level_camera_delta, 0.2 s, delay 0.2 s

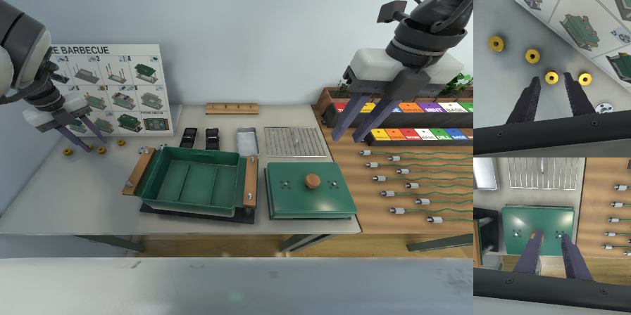R 249 279 258, 0 100 0, 99 0 -11, 36. L -492 451 374, 0 100 0, 71 0 71, 44. Base. Head 0 55. Camera 1293, 0 82 57, 100 0 0

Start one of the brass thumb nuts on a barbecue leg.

R500500500 L500527498501500501460 B500500500
